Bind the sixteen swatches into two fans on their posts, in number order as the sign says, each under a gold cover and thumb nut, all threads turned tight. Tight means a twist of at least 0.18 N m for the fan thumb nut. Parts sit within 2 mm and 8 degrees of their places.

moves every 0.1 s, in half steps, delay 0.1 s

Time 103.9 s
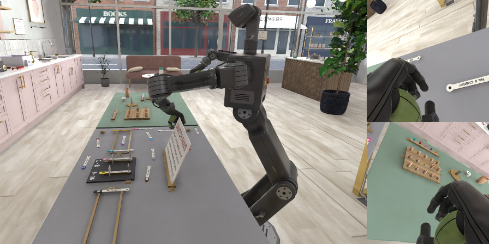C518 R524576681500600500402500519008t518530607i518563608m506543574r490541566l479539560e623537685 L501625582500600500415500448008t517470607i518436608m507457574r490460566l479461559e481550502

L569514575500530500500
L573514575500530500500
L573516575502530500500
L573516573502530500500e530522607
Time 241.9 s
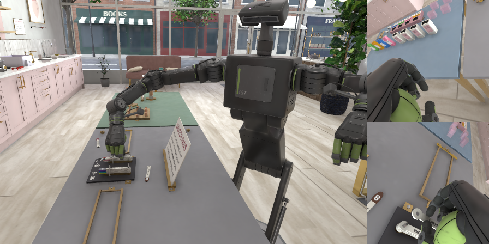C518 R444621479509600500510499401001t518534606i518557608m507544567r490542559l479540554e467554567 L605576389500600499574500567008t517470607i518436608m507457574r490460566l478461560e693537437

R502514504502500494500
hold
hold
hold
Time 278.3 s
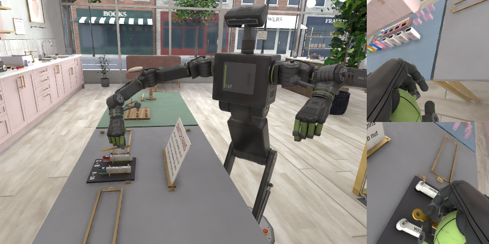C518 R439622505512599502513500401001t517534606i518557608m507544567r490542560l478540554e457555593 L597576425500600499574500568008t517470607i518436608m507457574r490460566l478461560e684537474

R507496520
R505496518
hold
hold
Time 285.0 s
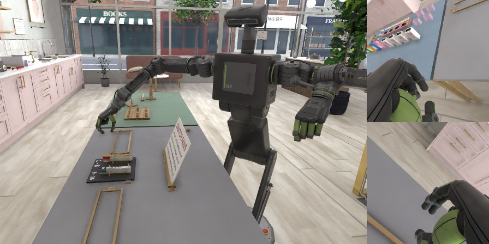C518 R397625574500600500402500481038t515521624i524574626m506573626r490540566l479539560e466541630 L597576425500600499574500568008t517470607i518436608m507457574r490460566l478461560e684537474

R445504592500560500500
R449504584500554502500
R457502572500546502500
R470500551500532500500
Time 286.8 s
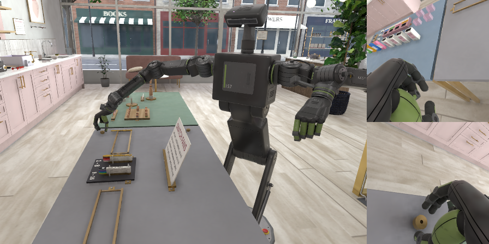C518 R383636600500600500407500536038t515520625i523574625m506574626r490540566l479539560e463547622 L597576425500600499574500568008t517470607i518436608m507457574r490460566l478461560e684537474

R502508502
hold
hold
Rt500506500i500495501m500494500
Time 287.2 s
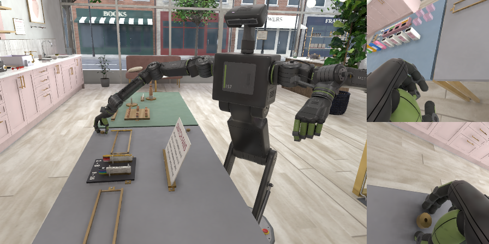C518 R383638600500600500407500536038t515520625i523574625m506574626r490540566l479539560e463548622 L597576425500600499574500568008t517470607i518436608m507457574r490460566l478461560e684537474

Ri500489501
Rt500505500i500493500m500494500
Rt500505500i500494500m500494500
R502498500
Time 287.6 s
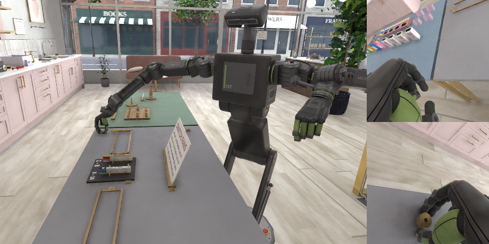C518 R383638600500600500407500536023t516527625i523565626m506566626r490540566l479539560e463548622 L597576425500600499574500568008t517470607i518436608m507457574r490460566l478461560e684537474

Rt500507498i500495498m500496498r500500499l500500499
Rt501515496i499491497m500493497r500500497l501500497
Rt501516495i499491497m500493497
Rr500500497l501501497
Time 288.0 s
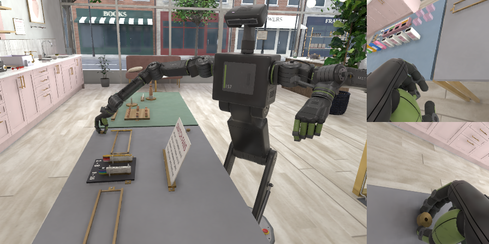C518 R383638600500600500407500536018t515530624i524563625m506562625r490540564l479539558e463548622 L597576425500600499574500568008t517470607i518436608m507457574r490460566l478461560e684537474

Rt501512497m500495499r500500497l501500497
Rt501508498i499493498m500497499r500500497l500500498
Ri499494499r500500497l500500498
Rt501506498i499495499m499498499r500500497l500500498
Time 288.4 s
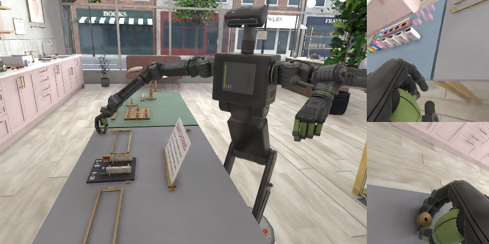C518 R383638600500600500407500536018t515529624i524563625m507562625r491540560l479539555e463548622 L597576425500600499574500568008t517470607i518436608m507457574r490460566l478461560e684537474

Rt501506499l500501498
Rt501505499i499496499m500499500r499501499
Rt501505499r499502500
R502494500t501505499
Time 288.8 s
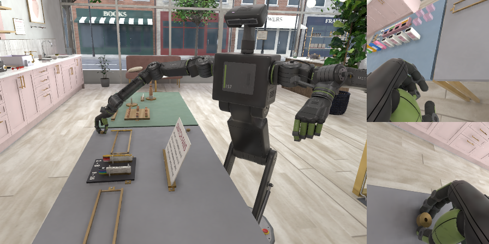C518 R383638600500600500407500536019t515529624i524563626m506563625r490541558l479540553e463548622 L597576425500600499574500568008t517470607i518436608m507457574r490460566l478461560e684537474

R502488500t501504499i499497499r500501501l500500501
R502478502
R504468498500498500500r500500501l500500501
R506460490500492500500m500500499
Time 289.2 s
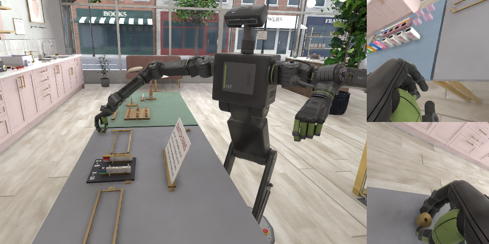C518 R383635600500600500406500535019t516528624i523563626m506563625r490541559l478540554e463546624 L597576425500600499574500568008t517470607i518436608m507457574r490460566l478461560e684537474

R513458476500482500500t500505499i500496499m500499499
R519462465500470500500t500506499
R526470449500456500500t501508499i499495499m500498500r500501499l501500499
R530478435500444500500t501508498r500501498
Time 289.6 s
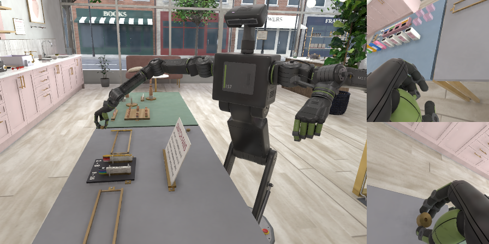C518 R387627592500600501401500514019t515529624i524563626m506563625r490542560l478540554e465543628 L597576425500600499574500568008t517470607i518436608m507457574r490460566l478461560e684537474

R533486431500440500500t501507498l500501498
R535488429498440500500t501505499l500501499
R537488429498440500500t501503499i500496499m500499499
R541488431500438500500r500499501l500499502
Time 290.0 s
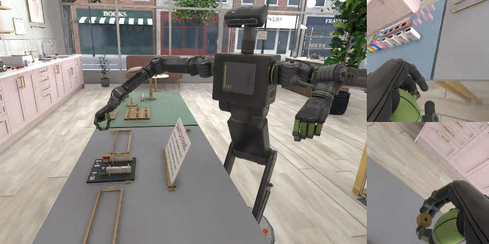C518 R394625577500600501405500470019t516529624i524563626m506563625r490542558l478541552e466541630 L597576425500600499574500568008t517470607i518436608m507457574r490460566l478461560e684537474

R543488432500438500500r500499502
R545488432500438500500
R544490434500438500500t501507499i499495499m500498500
R544490434500438500500t501509498i499494498r500501498l501501499
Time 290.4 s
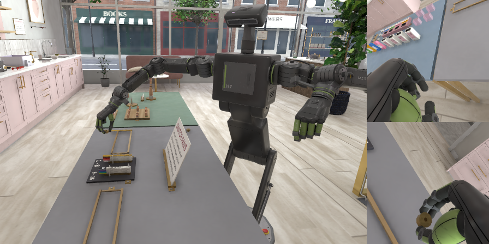C518 R403623562500600501428501431019t516529624i524563626m506563625r490541560l478540554e465542629 L597576425500600499574500568008t517470607i518436608m507457574r490460566l478461560e684537474

R546490436498438500500t501510498m500497499l501501498
R548490434500438500500t501507498m500498499r500501498
R546492438500438500500t501506499i499495499l500500499
R548492436500438500500t501504499i499496499m499500500e481514459
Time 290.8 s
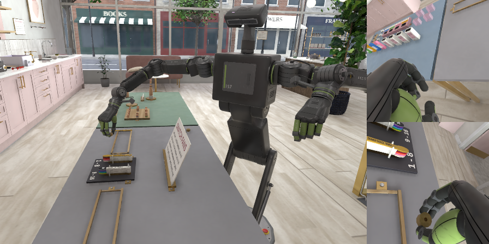C518 R412622547500600501466500406019t516529624i524563626m506562625r490542558l479541552e463545624 L597576425500600499574500568008t517470607i518436608m507457574r490460566l478461560e684537474

R550492438500438500500r500499501l500499501
R550490438500438500500r500499502l500499502
R550494440500438500500m501500500
R552492438500438500500
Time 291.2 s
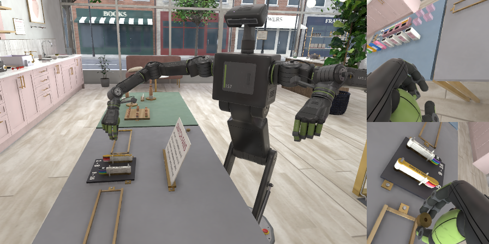C518 R423621534500600501512501401019t516528624i524563626m506563625r490541559l478540554e460549614 L597576425500600499574500568008t517470607i518436608m507457574r490460566l478461560e684537474

R552490438500438500500
R550492440500440500500m500499499r500500501l501500501
R550492440500440500500
R550492440500438500500e493510414
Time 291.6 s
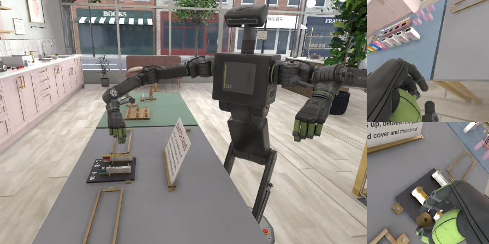C518 R434619520500600500554500416019t516528624i524563626m506563625r490541560l479540555e457553599 L597576425500600499574500568008t517470607i518436608m507457574r490460566l478461560e684536474

R548492442500442500500t501506499m500498500
R542492450500450500500t501507499i499495499r499500499l500500499
R533494461500460500500t501507498m500498499r499501498l500501498
R523496475500472500500t501506498
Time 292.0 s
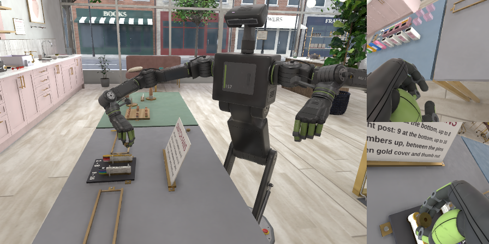C518 R442618509500600500582500442019t516529624i524563626m506562625r490542559l479541554e457555582 L597576425500600499574500568008t517470607i518436608m507457574r490460566l478461560e684537474

R513496486500486500500t500504499i500496499m500499500
R506498496r500500501l500499501
hold
R500498502500500500500t501504499r500499501
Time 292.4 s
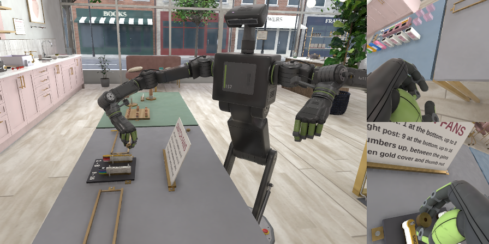C518 R444618507500600500585500448019t516528624i524563626m506563625r490542559l478540554e458555579 L597576425500600499574501568008t517470607i518436608m507457574r490460566l478461560e684537474

R500498502
hold
Ri499497499r500500501l501500501
R502494504
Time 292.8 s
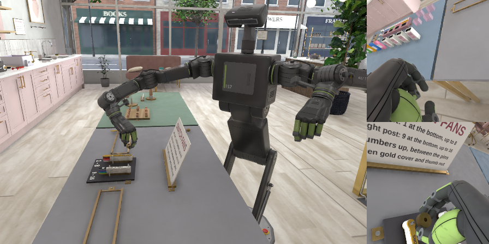C518 R444618507500600500585500448019t516528624i524563626m506562625r490541560l478540554e458555579 L597576425500600499574500568008t517470607i518436608m507457574r490460566l478461560e684537474

R506490506
R506488506
hold
R500496504
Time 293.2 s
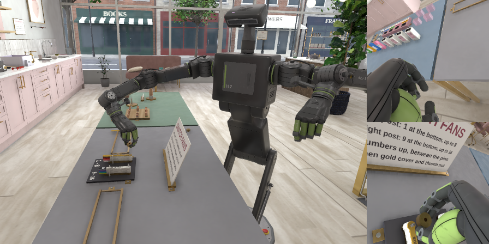C518 R445617508500600500585500448019t516528624i524563626m506562625r490541561l479540555e457554580 L597576425500600499574500568008t517470607i518436608m507457574r490460566l478461560e684537474

hold
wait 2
R500500502500498500500
R500504500
hold
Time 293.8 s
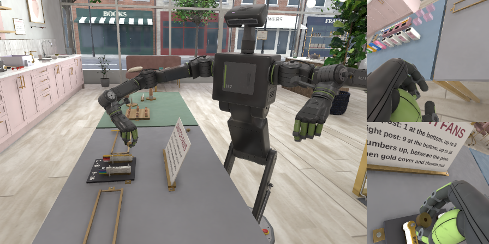C518 R444617508500600500586500448019t516528624i524563626m506562625r490541561l479540555e458555580 L597576425500600499574500568008t517470607i518436608m507457574r490460566l478461560e684537474

hold
hold
R502502502
R502506502
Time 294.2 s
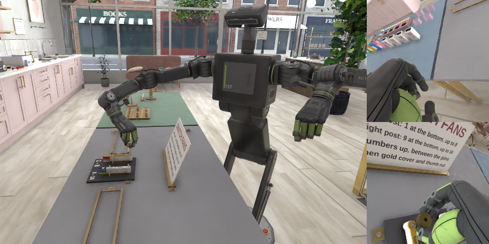C518 R444618508500600500586500448019t516528624i524563626m506562625r490541561l479540555e458555580 L597576425500600499574500568008t517470607i518436608m507457574r490460566l478461560e684537474

R502514502
R502520502
R502520502
R500516502
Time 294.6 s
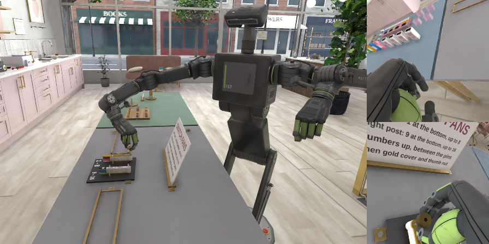C518 R445622507500600500586500448019t516528624i524563626m506562625r490541561l479540555e458557579 L597576425500600499574500568008t517470607i518436608m507457574r490460566l478461560e684537474

R500514502
R500510502
R500508502
R502508502
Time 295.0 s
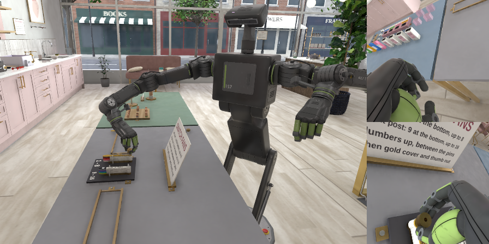C518 R445625507500600500586500448019t516528624i524563626m506562625r490541561l479540555e459558578 L597576425500600499574500568008t517470607i518436608m507457574r490460566l478461560e684537474

R502506502
R500502502
R500500502
hold
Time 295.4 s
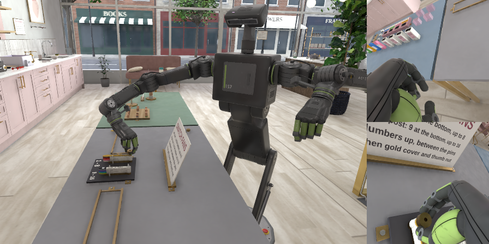C518 R445626507500600500586500448019t516528624i524563626m506562625r490541561l479540555e459559578 L597576425500600499574500568008t517470607i518436608m507457574r490460566l478461560e684537474

Rt501506499i499496499m499498499
Rt502512498i499493498m499495498r500500499l500500499
Rt502518495i499490497m499492496r500501498l500501498
Rt502517495m500493497r500501497
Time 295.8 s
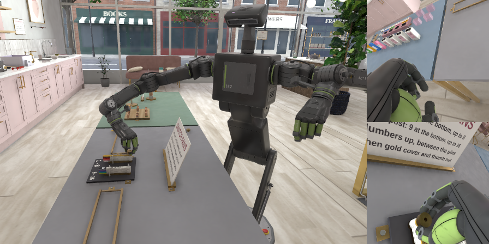C518 R445626507500600500586500448017t516530624i524563626m505561625r490542560l478540554e459559578 L597576425500600499574500568008t517470607i518436608m507457574r490460566l478461560e684537474

Ri498489497m500493497l501501498
Rt502515496m500494498r500501497l500501498
Rt501514496i498490497
Rm500495498
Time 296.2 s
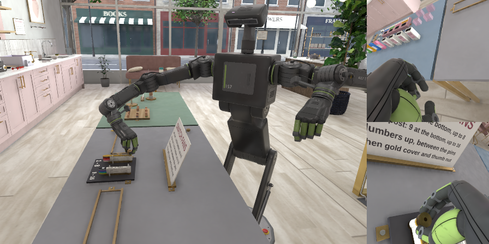C518 R445626507500600500586500448017t516530624i524563626m506561625r490543556l478542552e459559578 L597576425500600499574500568008t517470607i518436608m507457574r490460566l478461560e684537474

Rt501512496i499491497
R502498502500506500500t501511497i499492497m500496498
R502498504500544500500i499493498e492490550
R502498506500582500500t501512497i499493498
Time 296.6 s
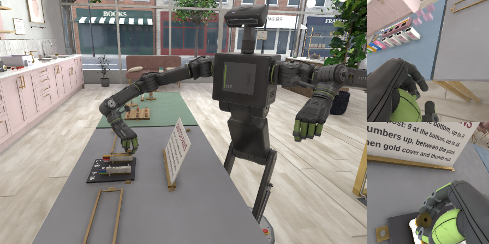C518 R445626507500600501578501438018t516529624i524562626m506561624r490543556l478542551e458558582 L597576425500600500574500568008t517470607i518436608m507457574r490460566l478461560e684537474

R504496506498592500500t502515496i499491498m500495498
R504494506498586500500t504517495i498490497m500493497e495472572
R504496504498578500500t505519494i498489496m500491496
R504496502500568500500t505517495m500491497
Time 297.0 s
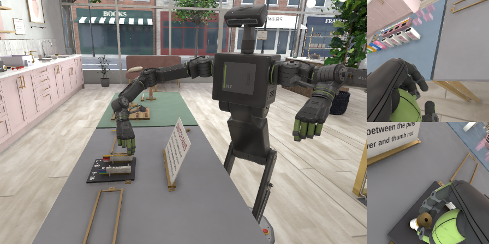C518 R445626508500600501526501404017t514530624i524562626m506562625r490543556l478542551e457553597 L597576425500600499574500568008t517470607i518436608m507457574r490460566l478461560e684536475

R504496502500558500500t505516495i498490497m500492497
R504496502498554500500e498476512
R506496502498554500500
R506496502500556500500t504515496
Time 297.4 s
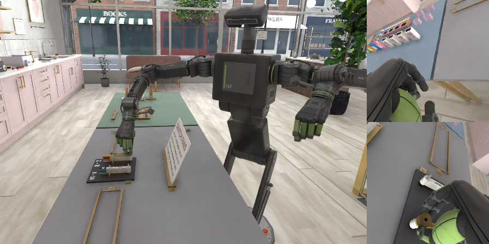C518 R445626508500600500485500401017t515530624i524563626m506562625r490543556l478542551e457549601 L597576425500600499574500568008t517470607i518436608m507457574r490460566l478461560e684536474

R506496502500556500500
R506496500500556500500t505514496m500493497
R506496500500568500500t505513497i498490497
R506496500500586500500t504512497e499520464
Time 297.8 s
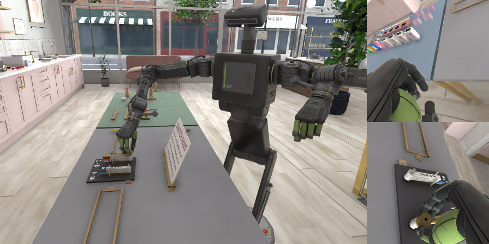C518 R445626508500600501444501417017t515530624i524563626m506562625r490543556l478542551e457552601 L597576425500600499574500568008t517470607i518436608m507457574r490460566l478461560e684536474

R506496498500596500500
R504496496500604500500t503511497i499491497m500493497
R504496496500606500500t503510497m500494497
R504496498500608502500m500495498e511528406
